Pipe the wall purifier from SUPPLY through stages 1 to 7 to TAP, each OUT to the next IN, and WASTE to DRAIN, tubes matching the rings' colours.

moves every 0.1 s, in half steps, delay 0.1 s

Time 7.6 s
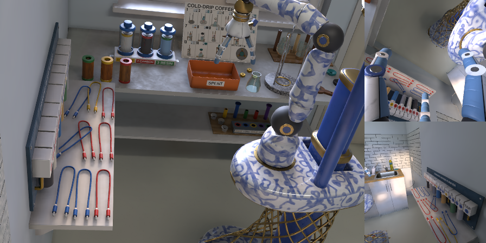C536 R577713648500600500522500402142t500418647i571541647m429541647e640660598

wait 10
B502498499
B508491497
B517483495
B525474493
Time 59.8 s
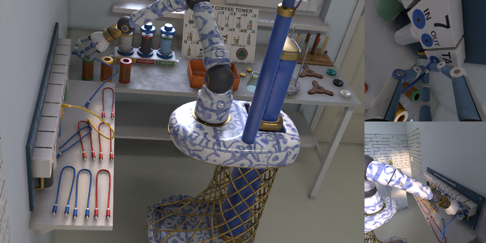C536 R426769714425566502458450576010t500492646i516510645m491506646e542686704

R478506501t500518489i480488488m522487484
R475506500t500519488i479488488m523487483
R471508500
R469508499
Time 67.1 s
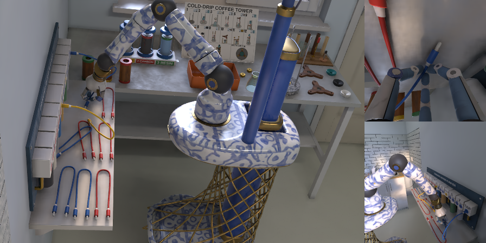C536 R441811692472592526407467518007t500488645i510506644m491505643e510689679

hold
Rt500514493
hold
hold
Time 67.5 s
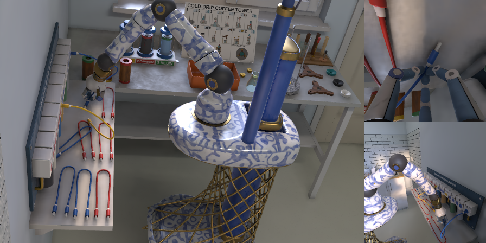C536 R441811692472592526407467518001t500490644i505506643m493504642e510689679

Rt500514492i486488489m516491489
hold
R503492497
R509478494
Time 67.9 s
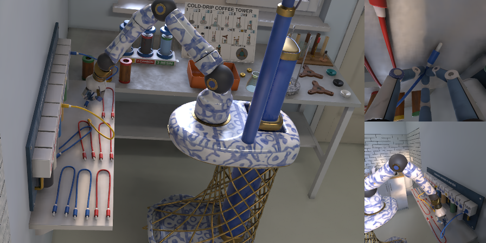C536 R441811692472592526407467518000t500491644i504506642m493504642e510689679

R514464491498508500500
R520452487490522502500e531468503
R519446485484534504500e536466506
R520446487482542504500e536468504
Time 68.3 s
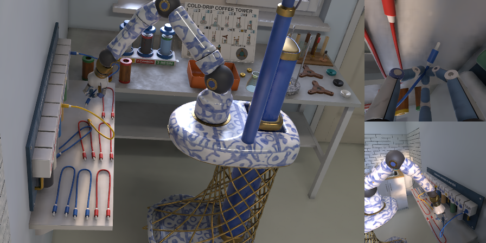C536 R444804690473593525409466525000t500491644i504506642m493504642e514684678

R518450488481546505500
R516450490479546505500
R514452497478546503500
R510454506478546503500
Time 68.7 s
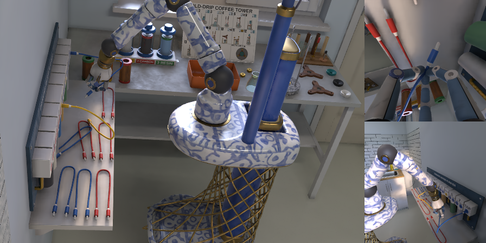C536 R448793687477595520424469557000t500491644i504506642m493504642e522677679

R502456516481546505500
R498460525481546505500
R493460532479546505500
R491462539479546505500e517506527
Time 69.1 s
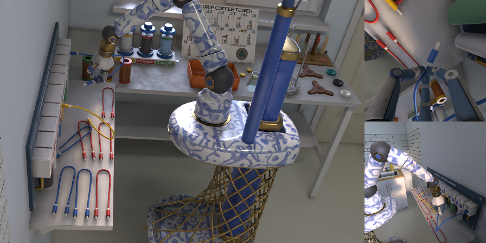C536 R449784690480597513449478583000t500491644i504506642m493504642e527674681

R489462542481546505500e514508525
R489462542481546505500
R488464538481546505500
R485466534481544505500
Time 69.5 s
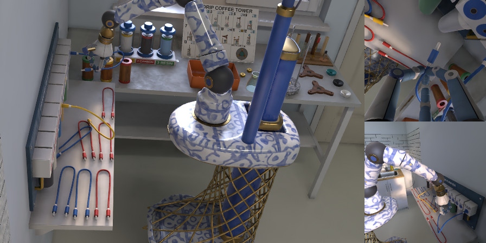C536 R447775698480598505481491598000t500491644i504506643m493504642e531675685

R479476525484536504500
R472486513488526503500
R474496502492518502500
R479500499496512501500
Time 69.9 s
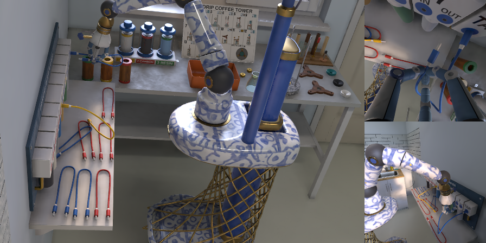C536 R442770704478598499508503600000t500491644i504506643m493504642e529678687

R487498499498508500500
R494498499
R498500499
hold
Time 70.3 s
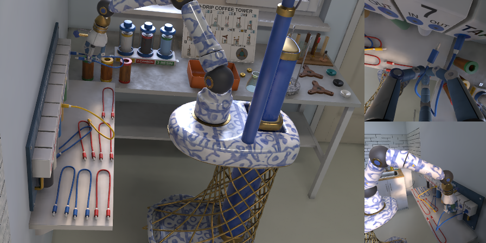C536 R439770703478598498515505599000t500491644i504506643m493504642e527679687

hold
hold
hold
R495502497501494504500
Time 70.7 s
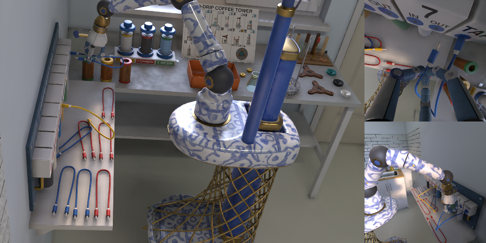C536 R439770703478597498515505599000t500491644i504506643m493504642e527679687

R492506494503490505500
R492506492503488505500
R490504494505488505500
R491506498505488505500
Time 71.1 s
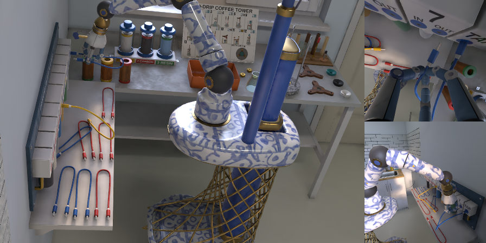C536 R437771702475597498509504600000t500491644i504506643m493504642e527679687

R490504500503488505500
R490502500
R490500500
R491500498
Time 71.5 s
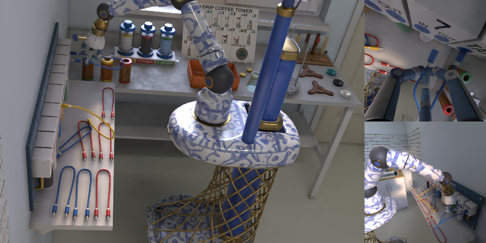C536 R435772702472596499501502600000t500491644i504506643m493504642e527680688

R491500498
R494498499
R494498499
R496500499
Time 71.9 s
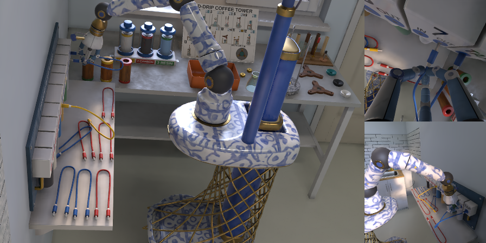C536 R434772702472596499501502600000t500491644i504506643m493504642e525681688

hold
hold
hold
R502500500
R508500500
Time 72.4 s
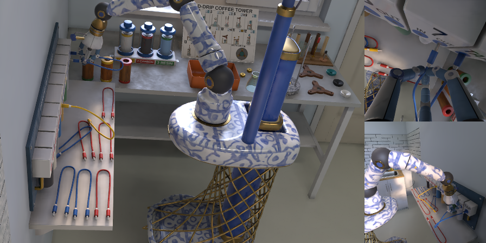C536 R433772702472596499501502600000t500491644i504506642m493504642e525681688

R509498502e510498506
R507496503e508498506
R502496501
R498498500
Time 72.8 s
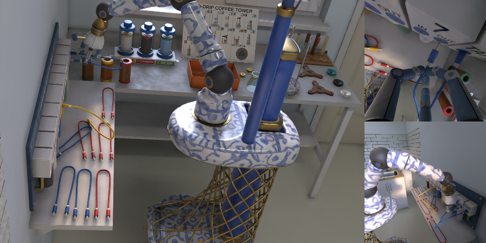C536 R435772702472596499501502600000t500491644i504506643m493504642e527680689

R494500499
R492500500
R494500499
R496500499
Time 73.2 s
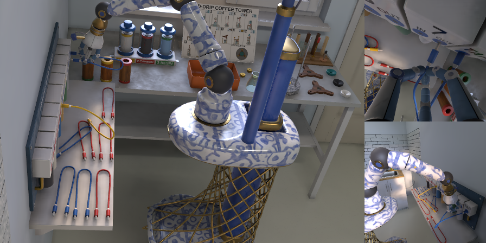C536 R434772702472596499501502600000t500491644i504506643m493504642e526681689

R496500499
hold
hold
R501498498
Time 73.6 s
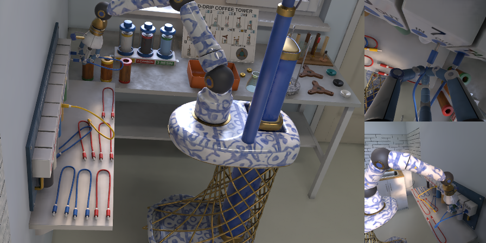C536 R433772702472596499501502600000t500491644i504506642m493504642e525681689

R508498498
R510500498
R508500500
R502500500
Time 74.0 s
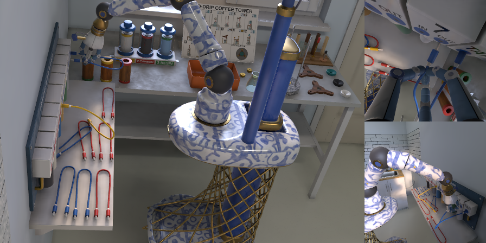C536 R435772702472596499501502600000t500491644i504506643m493504642e526680688

R496500499
R492500500
R492498500
R494498499
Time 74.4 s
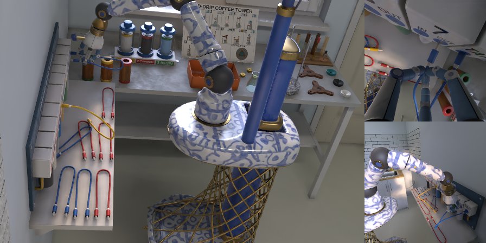C536 R434772702472596499501502600000t500491644i504506643m493504642e526681688

R495500497
hold
R496500499
hold
